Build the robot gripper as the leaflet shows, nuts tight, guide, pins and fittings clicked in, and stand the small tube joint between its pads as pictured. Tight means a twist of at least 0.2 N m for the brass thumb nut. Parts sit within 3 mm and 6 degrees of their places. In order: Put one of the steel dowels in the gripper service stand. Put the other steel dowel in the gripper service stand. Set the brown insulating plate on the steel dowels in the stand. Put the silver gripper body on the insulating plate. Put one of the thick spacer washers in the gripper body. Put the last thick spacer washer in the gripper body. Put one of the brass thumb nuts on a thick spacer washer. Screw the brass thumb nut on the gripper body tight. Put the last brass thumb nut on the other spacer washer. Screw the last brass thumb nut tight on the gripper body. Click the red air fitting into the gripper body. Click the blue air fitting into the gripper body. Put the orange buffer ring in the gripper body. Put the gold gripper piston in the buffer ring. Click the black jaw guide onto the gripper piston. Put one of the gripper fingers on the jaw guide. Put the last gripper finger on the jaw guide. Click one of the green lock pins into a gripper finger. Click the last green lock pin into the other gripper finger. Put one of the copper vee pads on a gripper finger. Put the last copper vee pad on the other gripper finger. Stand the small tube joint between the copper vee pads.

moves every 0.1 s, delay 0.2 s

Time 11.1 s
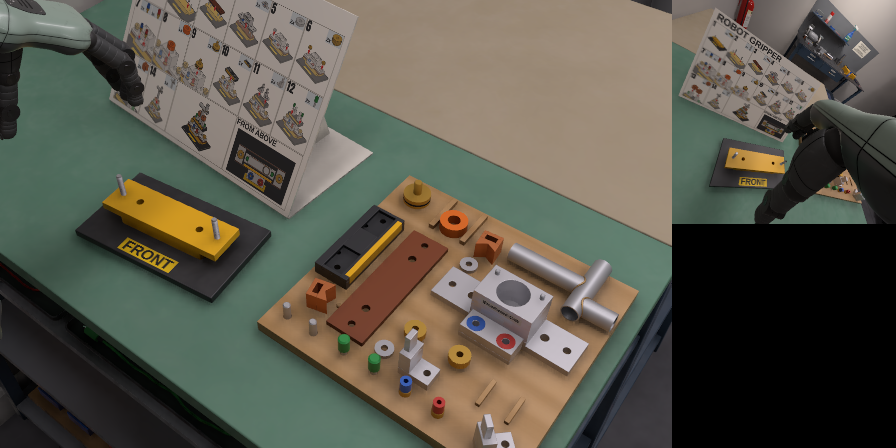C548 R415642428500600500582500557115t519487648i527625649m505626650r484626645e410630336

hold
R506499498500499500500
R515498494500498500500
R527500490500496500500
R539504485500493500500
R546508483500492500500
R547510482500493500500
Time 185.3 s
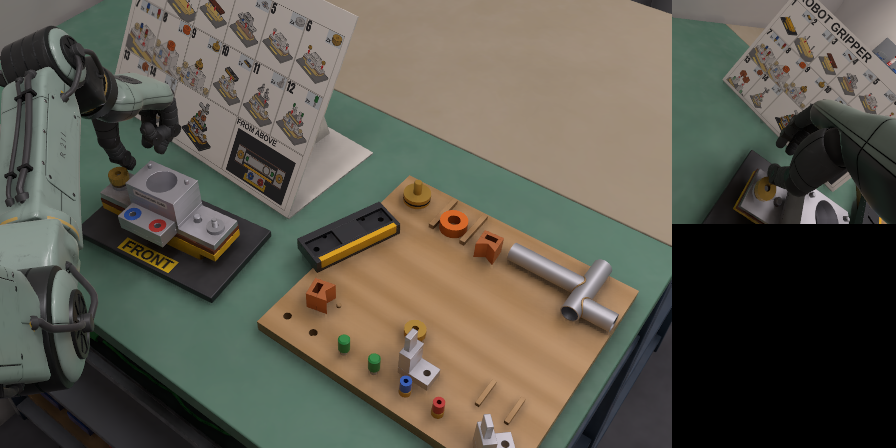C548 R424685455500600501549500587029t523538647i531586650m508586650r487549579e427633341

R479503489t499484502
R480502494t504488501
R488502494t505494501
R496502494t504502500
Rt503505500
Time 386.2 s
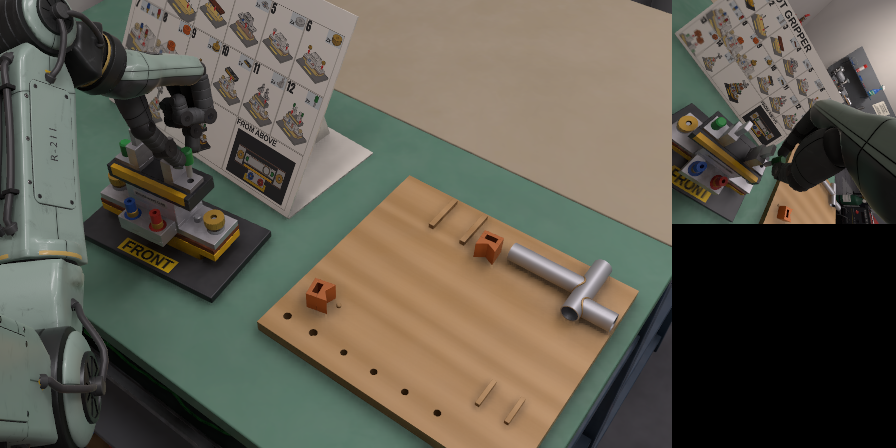C548 R446661430524596487552499585002t520542648i521572650m509554576r487552568e430640331

R498505500
R498505500
R499504500
R500504500
R501504500
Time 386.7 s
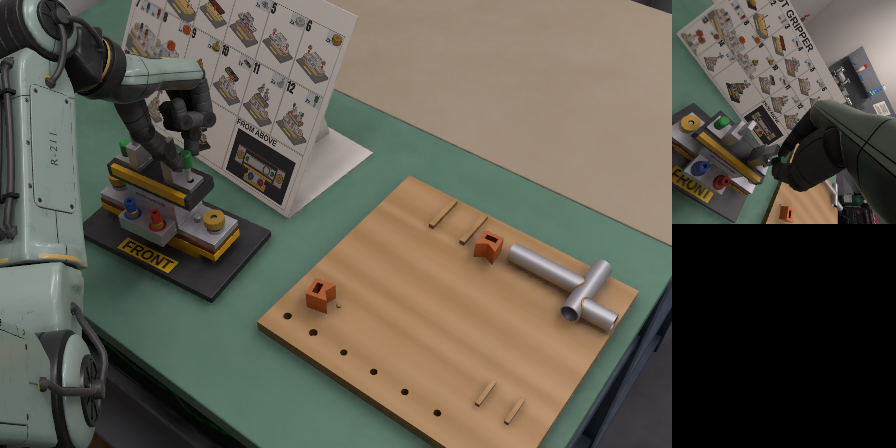C548 R445662430523596487552499585002t520542648i521572650m509554576r487552568e430640330

hold
hold
hold
R500504500t502511497i502489497m500500501r500499501
R500508500t502518494i503482494
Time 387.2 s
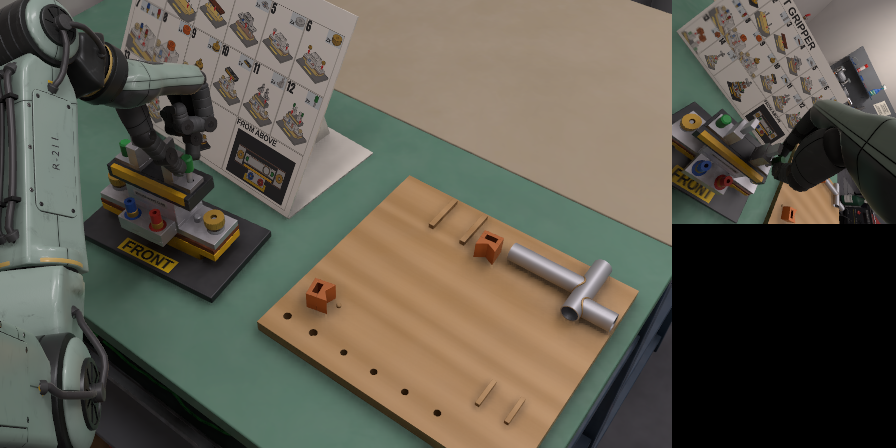C548 R445664430523596487552499585002t520542648i521572650m509554576r487552568e430640330

R500509500
R500510499t503518494i503482493m500500499r500500499
R500508500
R499506500
R500507500
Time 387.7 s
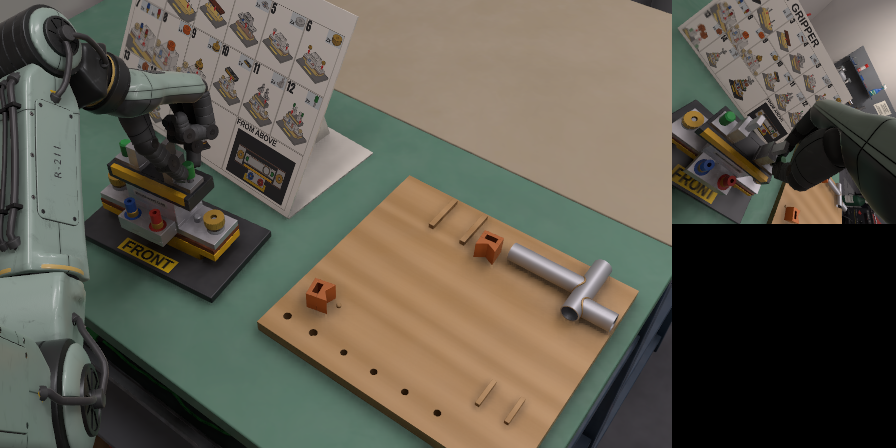C548 R445667430523596488552498585000t519543648i522571649m509554576r487551568e430641329

R500509500
R500510499
R500510500
R500510500
R500510499
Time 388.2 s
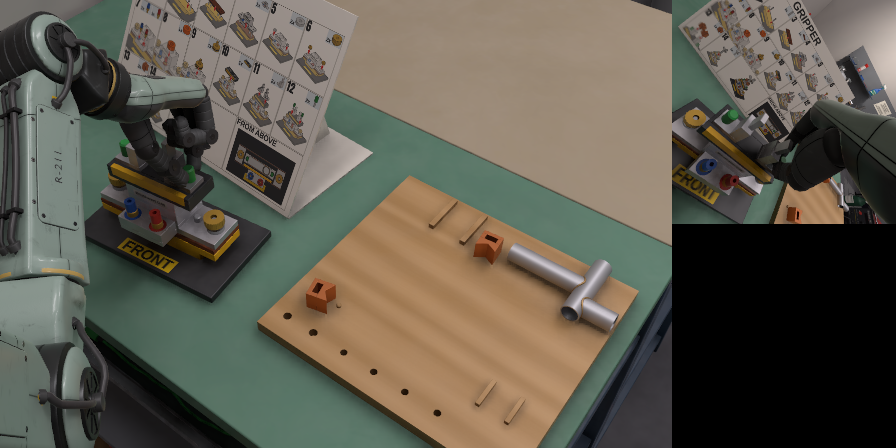C548 R445669430523596488552498585000t519543648i522570649m509554576r487551568e430641328

hold
R500510500
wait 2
R500506500
R500502500
R500500500
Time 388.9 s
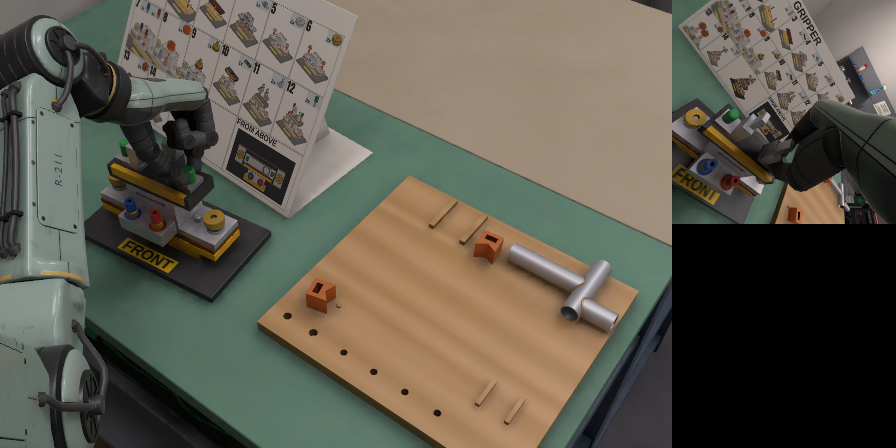C548 R445669430524596488552498585000t518543648i522570649m509554576r487551568e430641328

R500499500t503518494
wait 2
R499501500
R499503500t502514496i502486496
R500504500t501505499i501495499
Rt501500500i500501500
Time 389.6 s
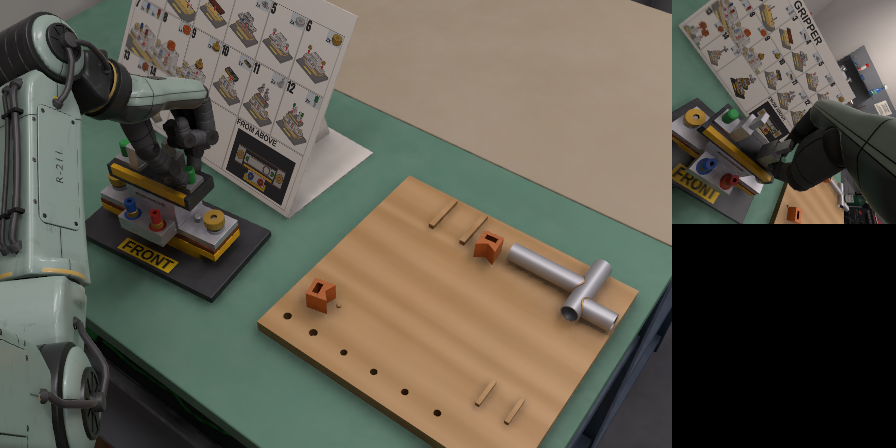C548 R445669430523596487552498585000t519543648i522570649m509554576r487551568e430641328

Rt500499500
R500503500
Rt501499500i500500499
Rt501497500i500503500
Rt501496500i500504500
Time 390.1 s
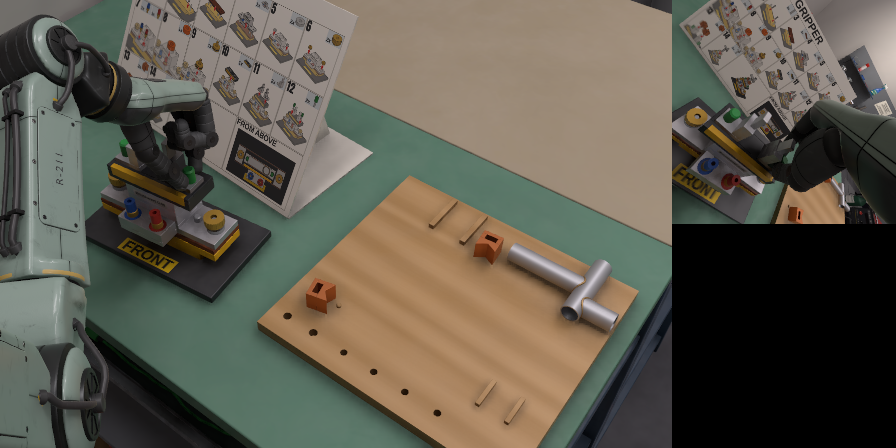C548 R445670430523596487552499585003t518541648i522572650m509554576r487551568e430641328

Rt500497500
Rt500497500i499502500m500499506r500498505
Rm500499507r500497508
Rt500498500m499500507r500498509
Rm499500503r500499506
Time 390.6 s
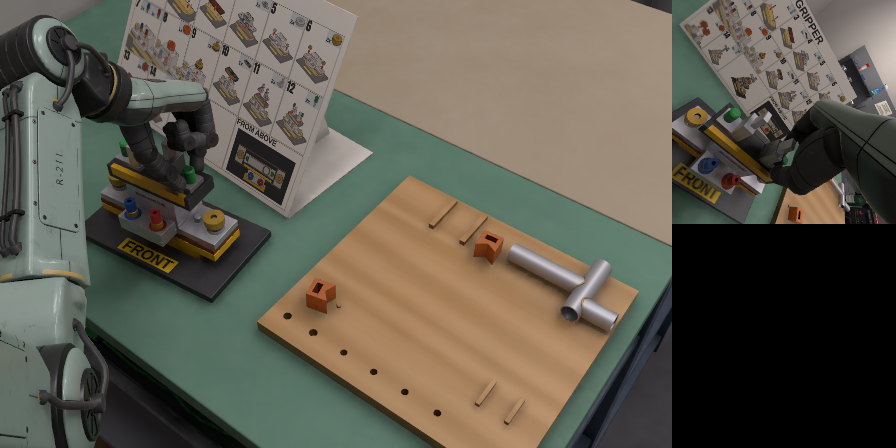C548 R445670430523596487552499585009t519537648i522576649m509553577r487551569e430641328

Rm500500503r500500504
Ri499501500m500500503
R500498500
R500489500m500500503
R500478500t501497500i500503500
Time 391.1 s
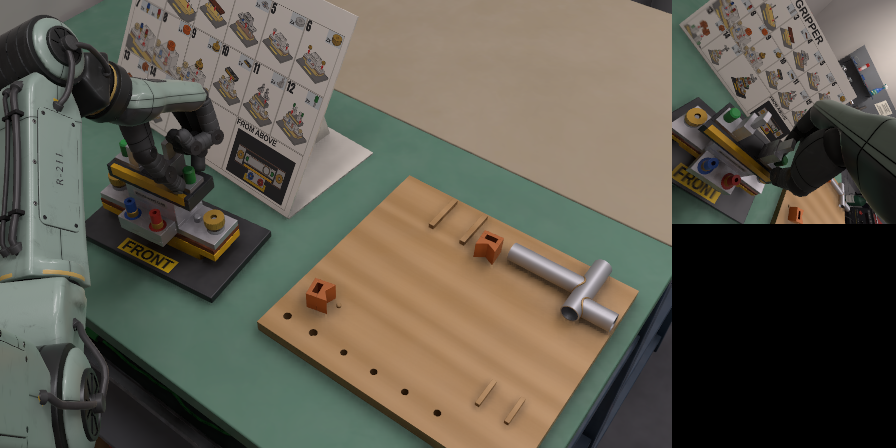C548 R445670430523596487552499585011t519535648i521578649m508553586r487548579e430641328

R501475499500501500500t500493500i499506500m500500502
R503478498500503501500t500491500i499508500m500500502
R509487495501508503500
R515497491502514504500
R518504489503517504500
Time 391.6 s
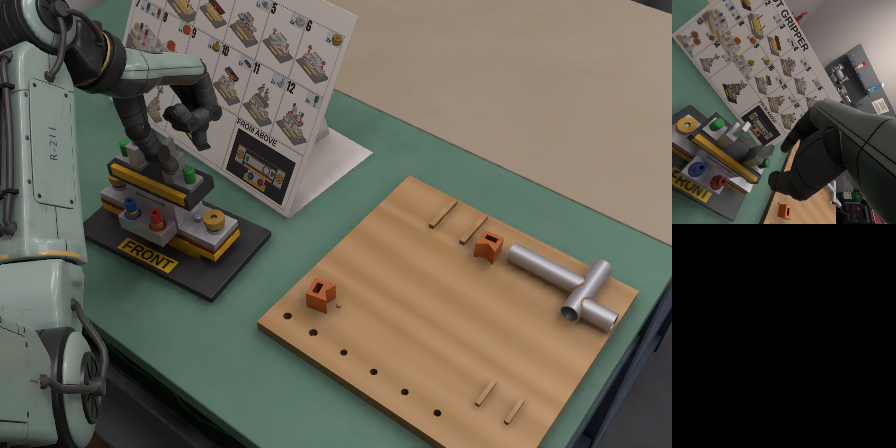C548 R446659429522597487555499583022t519527648i520585650m508553589r487548579e430640331

R518508488504517504500
R518511488504517504500
R518512488504518503500
R518513488504518503500
R517514488504517503500
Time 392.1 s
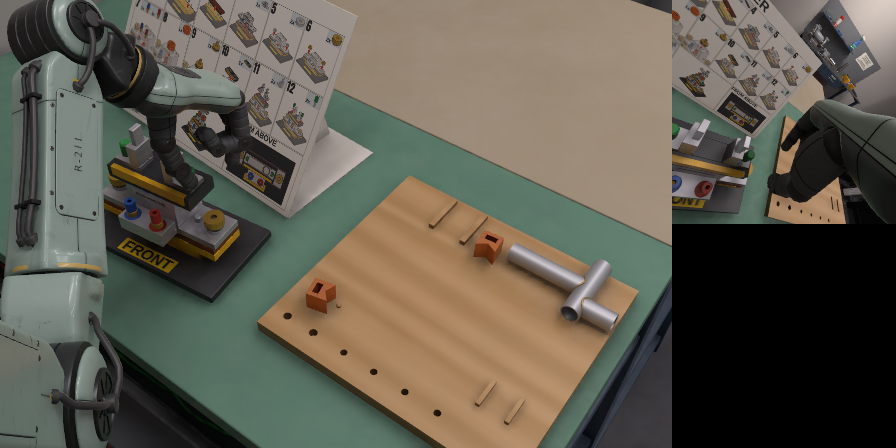C548 R455663423510599489579499562025t519525648i520587650m508553590r487548579e433641329

R518514488504517503500
R518513488505517502500
R517513487505517502500
R517513487505517501500
R517513488505518501500
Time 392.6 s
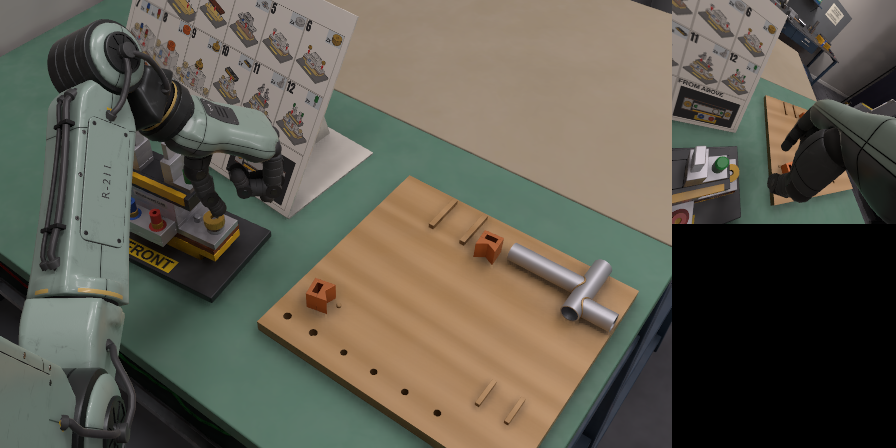C548 R465670416502600497595499532025t519525648i520587650m508553590r487548579e435643324

R517513488505518501500
R517514487506517500500
R517514487506517500500
R516514487505517500500
R516514487505517499500
